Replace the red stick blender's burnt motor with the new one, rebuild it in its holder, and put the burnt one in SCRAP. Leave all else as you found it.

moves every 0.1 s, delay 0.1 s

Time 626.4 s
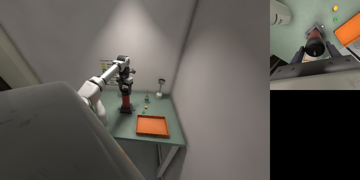C535 R483598386500600500577500437073e451558303 E546535

R500500500500545500500
R500500500500528500500
hold
R500500500500502500500
hold
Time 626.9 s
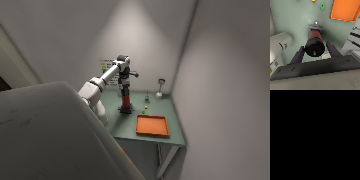C535 R483598386500600500526500403073e451559303 E546535

hold
R500500500500500500479
hold
hold
hold
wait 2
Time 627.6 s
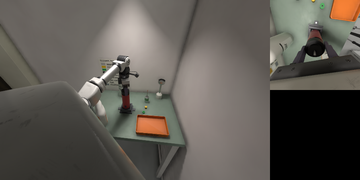C535 R483598386500600500525500403060e451559303 E546535

hold
hold
R500500500500479500490
R500500500500459500500
R500500500500447500500
R500500500500446500500
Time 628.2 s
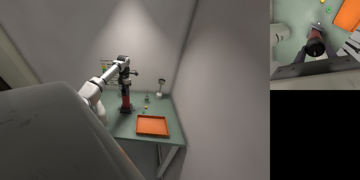C535 R483598386500600500558500419059e451559303 E546535

R500500500501445500500
R500500500501445501500
R500500500501444501500
R500500500501444501500
R499500500501444501500
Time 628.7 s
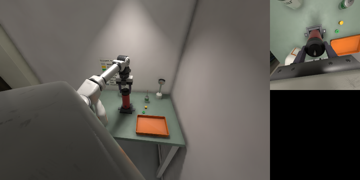C535 R483598386500600500600500501059e451556302 E546535

R499500500501444501500
R499500500501444501500
R499500500500445501500
R499500500500445501500e501496499
R499500500500444502500
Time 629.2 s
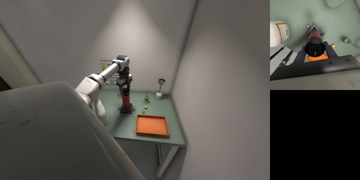C535 R483598386501600500555499583059e452553301 E546535

R499500500500444502500
R499500500500444501500
R499500500500445501500
R500500500500445501500
R500500500500448501500
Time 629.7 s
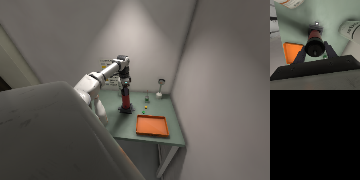C535 R483598386500600500463500593059e452549301 E546535

R500500500501455500500
R500500500500472500500
R500500500500488500500
R500500500500498500500
hold
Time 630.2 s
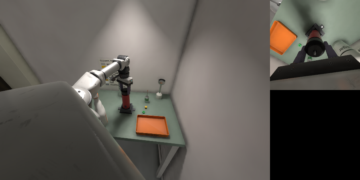C535 R483598386500600500420500561059e454546300 E546535

R500499500
R500496500
R500492500
R500493500
hold
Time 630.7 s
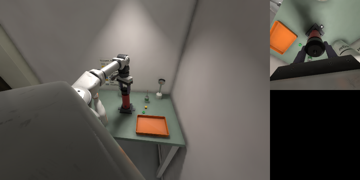C535 R483596386500600500421500561059e454546300 E546535

hold
hold
R500489500
R500479500e503499502
R500471500e503501504
R502473500e504500504
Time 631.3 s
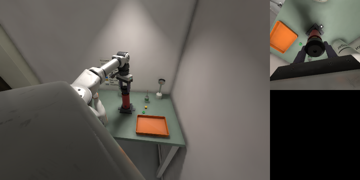C535 R483591386500600500421500561059e455544300 E546535

R510475501500504500500e508498506
R521481501500508500500e512496509
R536493502500512500500e514500512
R548505503500514500500
R554517503500516500500
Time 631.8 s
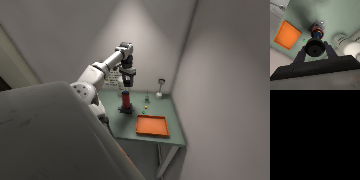C535 R490581386500600500427500568059e459544304 E546535

R554522503500516500500
R553526503500516500500
R552527503500516500500
R550529503500516500500
R549531503500516500500
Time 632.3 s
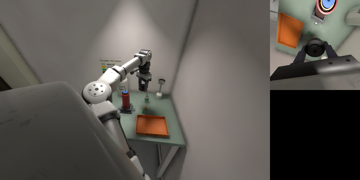C535 R518592387500600500449500586059e469549313 E546535

R548533503500517499500
R548534502500517500500
R546535502500516500500
R545537502500516500500
R542539503500516499500
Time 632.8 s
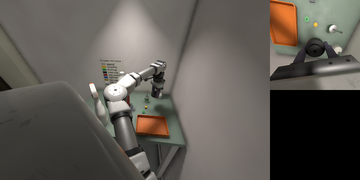C535 R542609388499600500476500597059e481557322 E546535

R540542503501516499500
R535545502501516500500
R530547501500516500500
R519543501500513500500
R509537501500508500500
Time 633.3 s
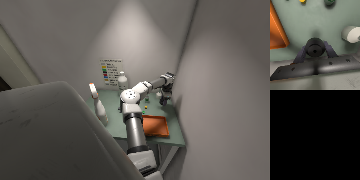C535 R561631389500600500504500600059e495569328 E546535

R502526500
R501516500500501500500
R500507500
hold
hold
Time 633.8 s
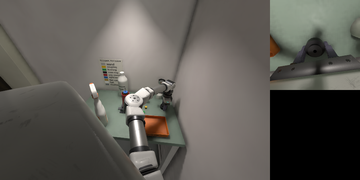C535 R564643390500600500512500599059e497575329 E546535

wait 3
R500501500
hold
R500502500
hold
hold
R500501500500500500519
hold
hold
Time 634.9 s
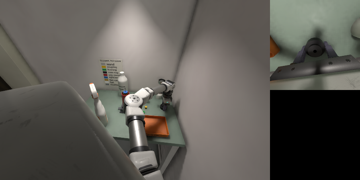C535 R564643390500600500512500599062e497576329 E546535

hold
hold
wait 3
R500489500
R500477500500501500500
R499466500500502500500
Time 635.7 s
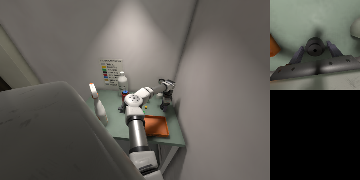C535 R564641390500600500512500599078e497575329 E546535

R496462500500504500500
R488457500500509500500
R478454499500514500500
R468455498500516500500
R463458497499516500500
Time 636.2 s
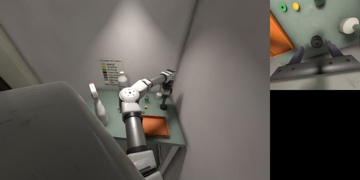C535 R557620389500600500527500596078e493565327 E546535

R459461498499516500500e472485488
R457464498499516500500e472487487
R454467498500516500500e471488486
R453468497500516500500
R452470497499517500500
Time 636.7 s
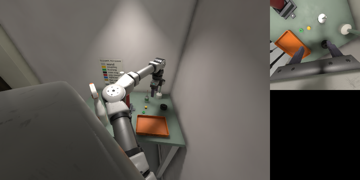C535 R536601388501600501553499585078e479557321 E546535

R451471497499517501500
R450473498499516501500
R449475498500516500500
R448478497500516500500
R447480497500516500500
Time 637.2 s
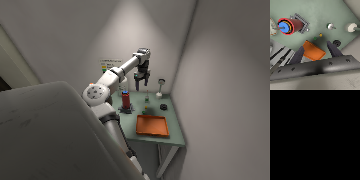C535 R510587387500600500575500566078e466551312 E546535

R446485497500516500500
R447490497499516500500
R456502498499514501500
R468514498500511501500
R484530499500507500500
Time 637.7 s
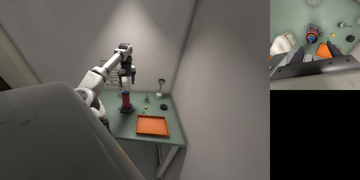C535 R485583386500600500590500544078e457550305 E546535

R494539500
R500543500
R500541500
R500532500
R500522500
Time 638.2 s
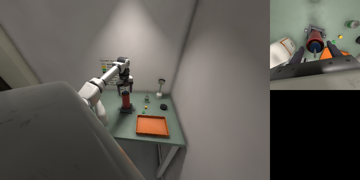C535 R483602386500600500591500540078e450559303 E546535

R500511500
hold
hold
hold
R500500500500500500478
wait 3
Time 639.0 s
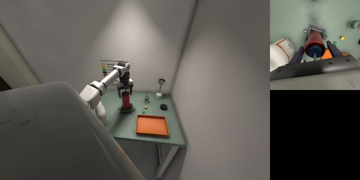C535 R483606386500600500591500541078e449562302 E546535

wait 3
R500500500500500500496
hold
hold
R500489500500500500504
R500479500
R501471500
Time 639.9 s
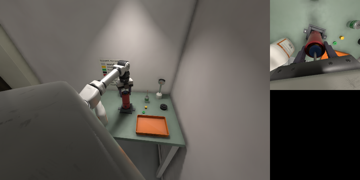C535 R483604386500600500591500541059e450561302 E546535

R501470500
R500469500
R500470500
R500470500
R500470500
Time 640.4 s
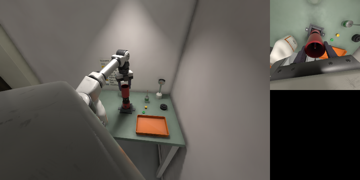C535 R483589386500600500591500541059e453554303 E546535

R500470500
R500470500
R500470500
R501470502500501500500
R504472511500506500500
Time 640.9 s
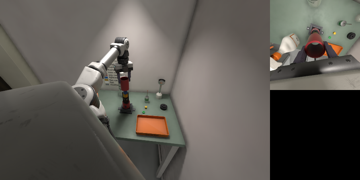C535 R483573386500600500591500540059e458546304 E546535

R508476523500512501500
R517490533500516501500
R526505537500518501500
R532523531501520500500
R535535520501521500500
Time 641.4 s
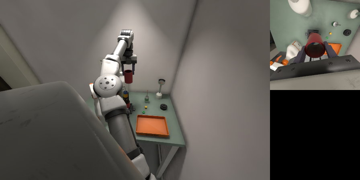C535 R491568399500600499598500518059e477543315 E546535

R532545508500521500500
R529548500500521500500
R524551495500520500500
R521552494500520499500
R517554494500520499500
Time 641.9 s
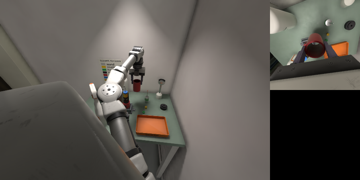C535 R506591401499600500598501481059e476554318 E546535

R513555494500521500500
R510556495499521500500e489531500
R506555497499520500500e493532502
R504549499500516499500
R502540499500511500500
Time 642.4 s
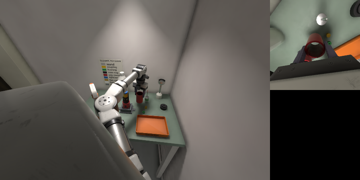C535 R511619398500600500585500448059e470568319 E546535

R500527499500506500500
R500517500
R499508500
hold
hold
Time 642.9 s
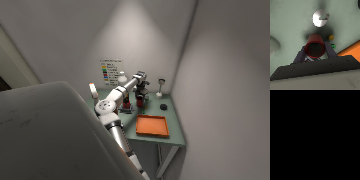C535 R511629398500600500581500442059e468575319 E546535

hold
R500501500500500500519
hold
hold
hold
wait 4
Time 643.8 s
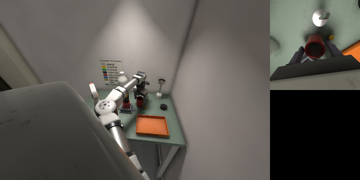C535 R511629398500600500581500442078e468575319 E546535

R500487500
R500475500
R499466500500504500500
R497465499500509500500
R494463497500515500500
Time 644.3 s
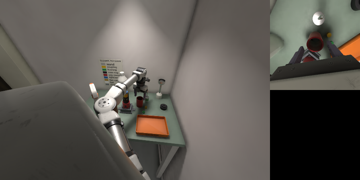C535 R511619398500600500579500439078e469571319 E546535

R490463496500518500500
R487465494499520500500
R484466493499520500500
R483467492500520500500
R481468491500520500500
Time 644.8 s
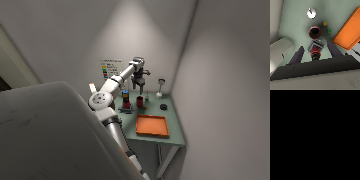C535 R505601395500600500555500417078e467562316 E546535

R479469491500520500500
R478471490499520500500e491482488
R476472489499520500500e491479487
R475474489499520500500e490482485
R473478488500519500500
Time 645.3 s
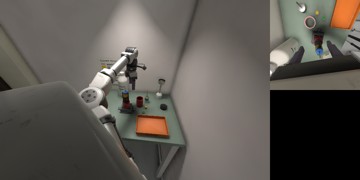C535 R494586390500600500522500403078e462553310 E546535

R472486488500519500500
R477502490499517500500
R485519493499515500500
R493533497500509500500
R497538499500504500500
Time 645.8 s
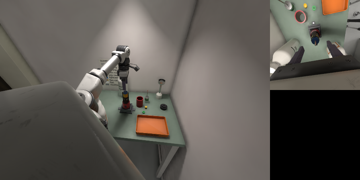C535 R483586386500600500493500400078e455552304 E546535

R500533500
R500523500
R500511500
hold
hold
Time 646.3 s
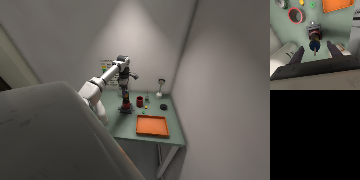C535 R483598386500600500491500400078e451559303 E546535

R501500500
R501500500500500500460
R500500500500500500460
R500500500500500500460
hold
R500500500500500500464
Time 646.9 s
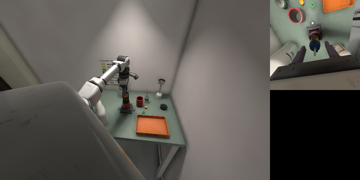C535 R483598386500600500491500400058e451559303 E546535

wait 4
R500500500500500500496
hold
hold
R500492500500500500504
R500484500
R500477500
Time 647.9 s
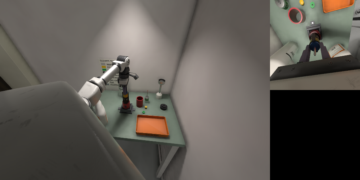C535 R483598386500600500491500400032e451559303 E546535

R500476500
R500475500
R502477500500499500500
R510478499500496500500
R521483497500493501500
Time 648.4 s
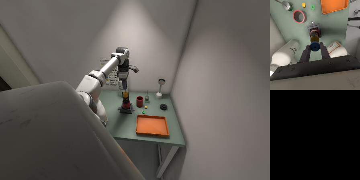C535 R483586386500600500492500400032e454553304 E546535

R535495495500489501500
R547510494500487500500
R553522494500485499500
R552528493500485500500
R550532493500485500500
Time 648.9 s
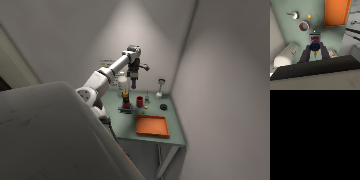C535 R501586383500600500511500401032e459551307 E546535

R549534494501485500500
R548536494500484499500
R546537494500484499500
R544539494500484500500
R543540495501485500500
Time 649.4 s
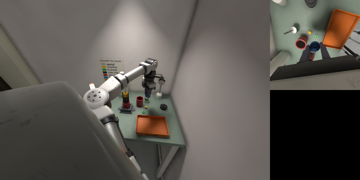C535 R526603380500600500537500407032e465557314 E546535

R541543495501485500500
R538545495500485499500
R533548495500485499500
R528550496501485500500
R518547498501488500500
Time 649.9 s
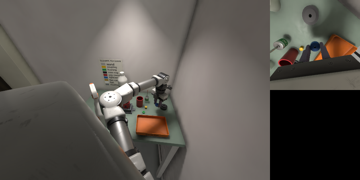C535 R546625377500600499561499420032e475566321 E546535

R509539499500492500500
R502527500500496500500
R501517500
R500507500
hold
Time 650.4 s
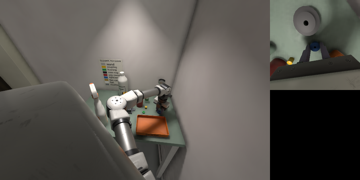C535 R551643376500600500570500429032e478574323 E546535

R500503500500500500500
hold
R500503500500500500519
hold
hold
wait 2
